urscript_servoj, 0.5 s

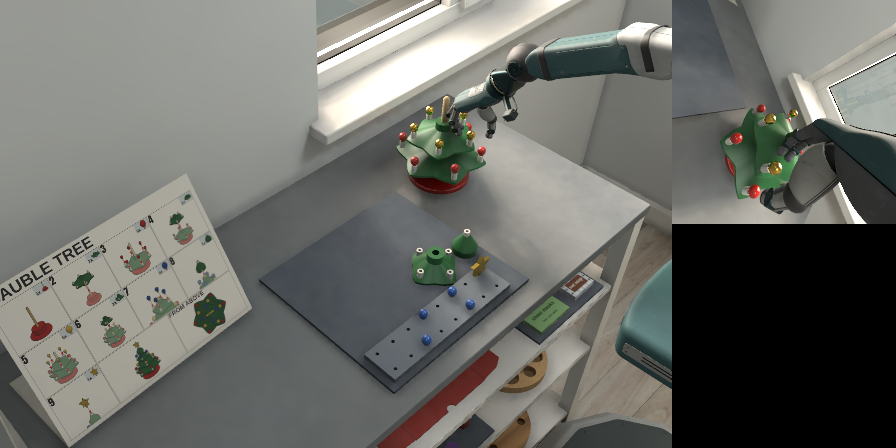R joints 1 19 101 27 -26, 632 -15 156, -2 -26 -96, 94 33 -11, 50, tips 15 14 124, 24 79 126, 7 81 126. Torso joints 585. Camera -145 1190 1195, 52 -52 -68, -71 -71 0
servoj([0.0250, 0.3370, 1.7547, 0.4647, -0.4541])
rq_move(121)
set_thumb([0.015, 0.014, 0.124])
set_index([0.024, 0.079, 0.126])
set_middle([0.007, 0.081, 0.126])
set_torso([0.585])

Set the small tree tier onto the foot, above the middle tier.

servoj([-0.1049, 0.2334, 1.8918, 0.4166, -0.3216])
rq_move(122)
set_index([0.024, 0.078, 0.126])
set_middle([0.006, 0.080, 0.126])
